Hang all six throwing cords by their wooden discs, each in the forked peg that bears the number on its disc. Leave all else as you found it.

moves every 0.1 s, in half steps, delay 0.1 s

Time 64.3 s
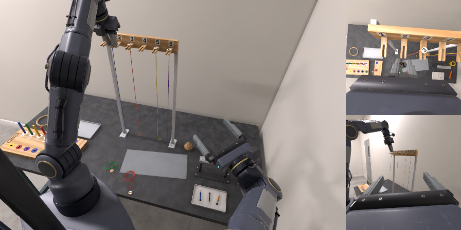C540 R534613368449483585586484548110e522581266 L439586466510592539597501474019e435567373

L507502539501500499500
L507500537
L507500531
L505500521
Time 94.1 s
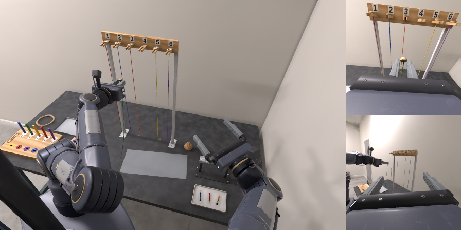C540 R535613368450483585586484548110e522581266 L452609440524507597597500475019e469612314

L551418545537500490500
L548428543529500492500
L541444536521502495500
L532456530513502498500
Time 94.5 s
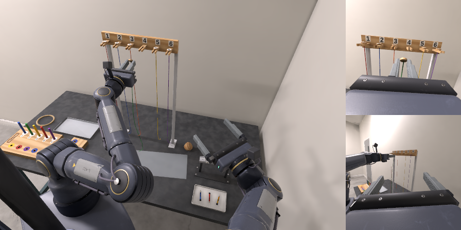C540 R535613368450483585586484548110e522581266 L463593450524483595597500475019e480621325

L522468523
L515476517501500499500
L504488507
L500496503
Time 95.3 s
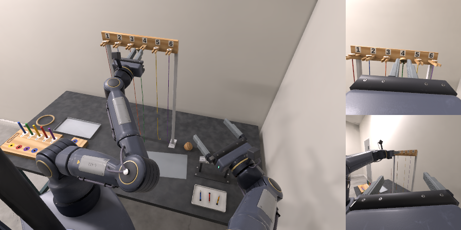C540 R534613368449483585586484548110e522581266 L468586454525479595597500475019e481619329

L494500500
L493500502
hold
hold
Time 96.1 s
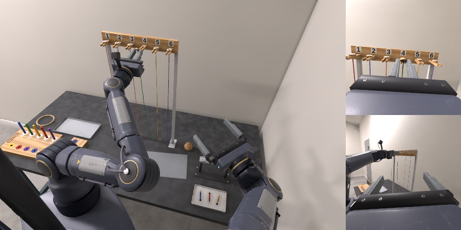C540 R534613368449483585586484548110e522581266 L467586454525479595597500475019e481619329

hold
hold
hold
hold
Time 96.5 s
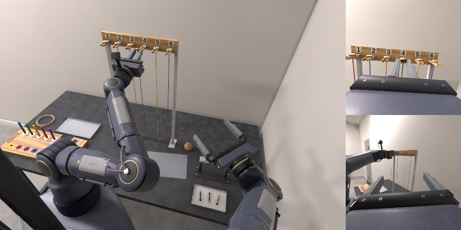C540 R534613368449483585586484548110e522581266 L467586454525479595597500475019e481619329

hold
hold
hold
hold
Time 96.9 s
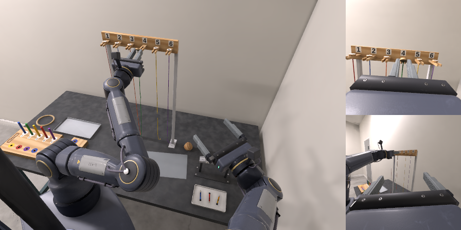C540 R534613368449483585586484548110e522581266 L467586454525479595597500475019e481619329

hold
hold
hold
hold
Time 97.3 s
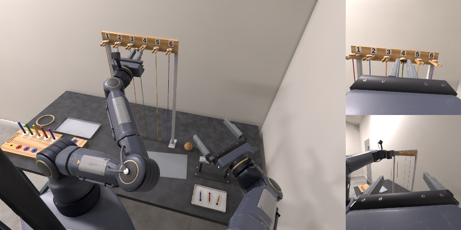C540 R534613368449483585586484548110e522581266 L467586454525479595597500475019e481619329

hold
L496500502
L499500510
L502500518
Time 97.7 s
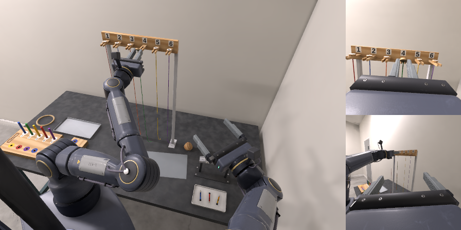C540 R534613367449483585586484548110e522581266 L467586454525479595597500475019e481619330

L504498525
L505498530
L504500531500498500500
L504500531e512508534
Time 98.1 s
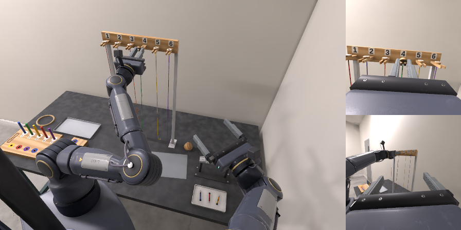C540 R534613368449483585586484548110e522581266 L469586460525479595597500475019e483619336

L504500531e511506535
L504500531e509504534
L501502523e508504524
L499504513499500499514e505506515
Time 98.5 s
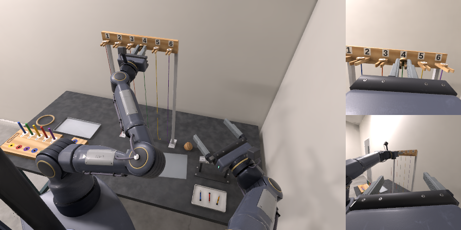C540 R534613368449483585586484548110e522581266 L471587467524479595597500476019e485620342

L499502504e503506506
L499502501500500500500e500502503
hold
hold
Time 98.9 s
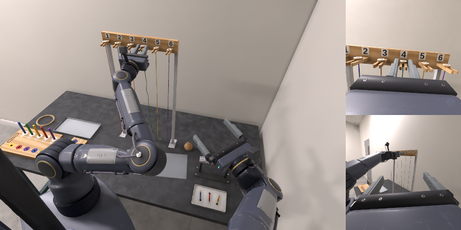C540 R534613368449483585586484548110e522581266 L471587468524479595597500476033e486621343

L496498499
hold
hold
hold
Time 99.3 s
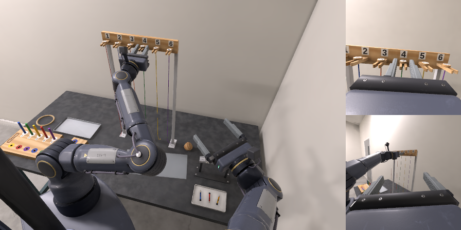C540 R534613368449483585586484548110e522581266 L471587467524479595597500476033e485621342

hold
hold
hold
hold
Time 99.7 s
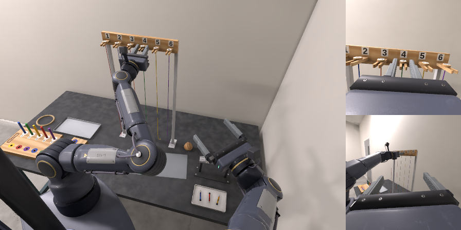C540 R534613368449483585586484548110e522581266 L471587468524479595597500476033e485621342

hold
L493496485
L488494466
L482490450
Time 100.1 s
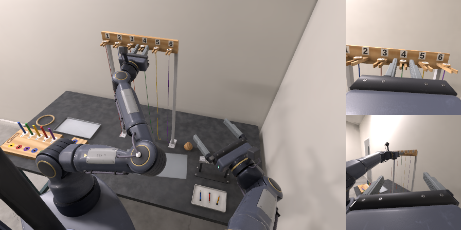C540 R534613368449483585586484548110e522581266 L470587465524479595597500476033e484620339

L478488438497500500500
L473484427490500502500e448454412
L468480423486500503500e424436397
L468482432486500503500e412436403
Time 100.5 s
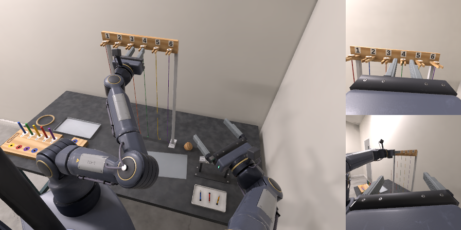C540 R535613368449483585586484548110e522581266 L466584451524483596597500475033e474611321

L473486444489500503500e412446422
L478488460493500502500e426460441
L484490474496500502500e447476460
L491496486497500500500
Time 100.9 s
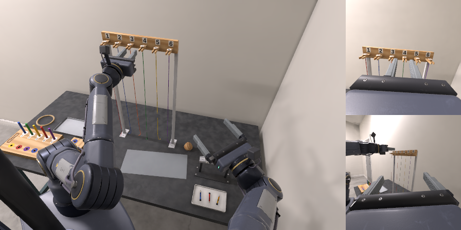C540 R534613367449483585586484548110e522581266 L461581440525490596597500475033e458603308

hold
hold
hold
hold
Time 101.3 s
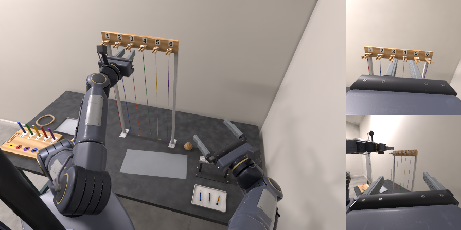C540 R535613368449483585586484548110e522582266 L461581439525491596597500475033e456602307

hold
hold
hold
hold
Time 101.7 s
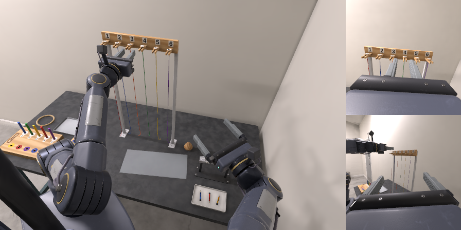C540 R534613367449483585586484548110e522582266 L461581439525491596597500475033e456602307

hold
hold
hold
hold
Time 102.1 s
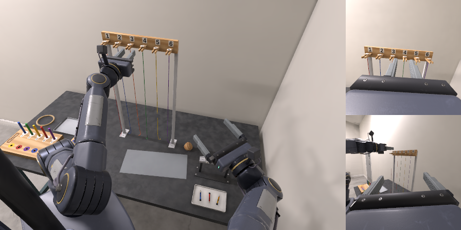C540 R534613367449483585586484548110e522582266 L461581439525491596597500475033e457602307

hold
hold
hold
hold
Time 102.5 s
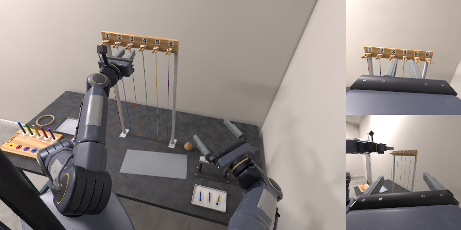C540 R534613367449483585586484548110e522582266 L461581439525491596597500475033e457602307

hold
hold
hold
hold
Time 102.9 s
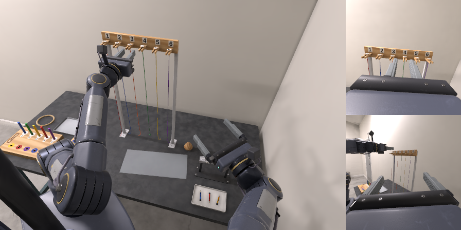C540 R534613368449483585586484548110e522582266 L461581439525491596597500475033e457602307

hold
hold
hold
hold
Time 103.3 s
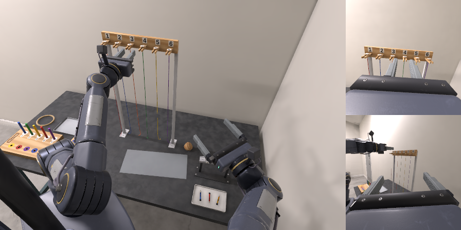C540 R534613368449483585586484548110e522582266 L461581439525491596597500475033e457602307

hold
hold
hold
hold
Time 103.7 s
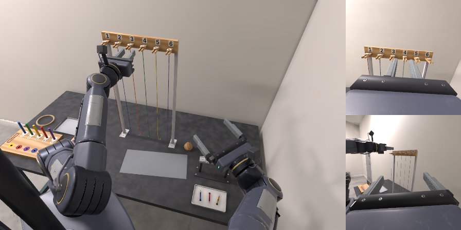C540 R534613368449483585586484548110e522582266 L461581439525491596597500475033e457602307

hold
hold
hold
hold
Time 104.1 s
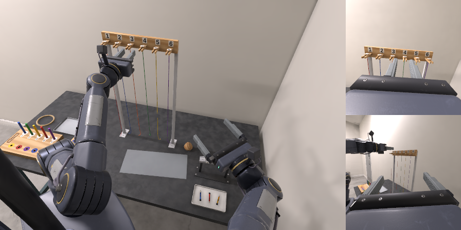C540 R534613368449483585586484548110e522582266 L461581439525491596597500475033e457602307

hold
hold
hold
hold
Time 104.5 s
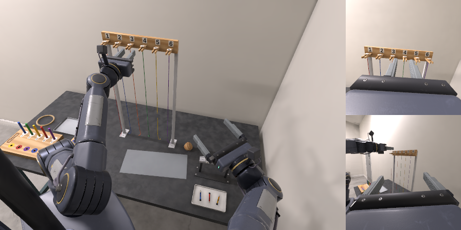C540 R534613368449483585586484548110e522582266 L461581439525491596597500475033e457602307

hold
hold
hold
hold
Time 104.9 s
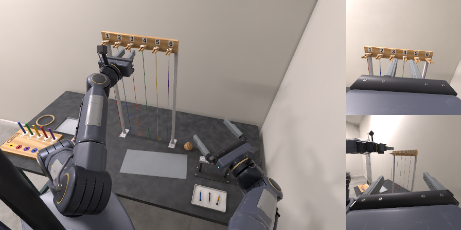C540 R534613368449483585586484548110e522582266 L461581439525491596597500475033e457602307

hold
hold
hold
hold
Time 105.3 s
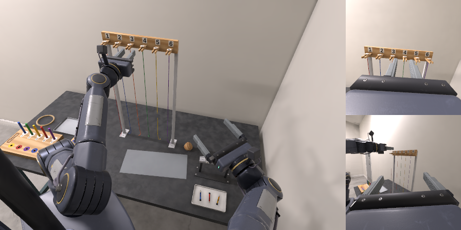C540 R534613368449483585586484548110e522582266 L461581439525491596597500475033e457602307

done
